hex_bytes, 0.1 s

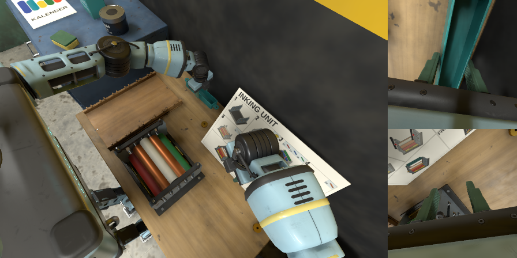R 148 563 137, 1 100 0, 30 0 -95, 50. L 68 724 568, 11 99 10, 75 -15 65, 45. Base. Camera 744, 4 89 45, 100 -4 0

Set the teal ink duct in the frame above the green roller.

8008008008008008008C78037FF7E2800800800AE9800800800
